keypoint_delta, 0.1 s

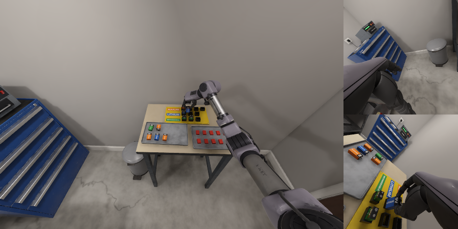R 113 543 625, -3 98 21, -97 -8 24, 9, tips 13 28 124, 22 62 125, 5 44 63, -12 42 57, -27 39 52. L -394 664 -90, 0 100 0, 66 0 -75, 96, tips 15 12 123, 26 -105 124, 5 -106 125, -16 -106 122, -40 -102 103. Base. Head -41 45. Camera 655, 0 70 71, 100 0 0

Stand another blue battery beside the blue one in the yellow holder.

R524511524491501495509503491t505522493i498479491m500501500r500501500l500500500 L499500500 B500500500
